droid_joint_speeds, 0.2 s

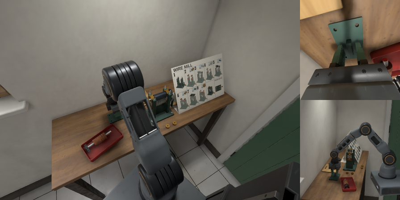R joints 14 35 103 0 42 95, 507 -111 799, -1 0 -100, -95 32 0, 31. Torso joints 414. Base. Head -45 46. Camera -3 109 1443, 49 -49 -72, -71 -70 0

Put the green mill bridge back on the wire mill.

[0.00, 0.11, 0.00, 0.00, -0.11, 0.00, 0.67, 0.000, 0.000, 0.000, 0.00, 0.00, 0.00]
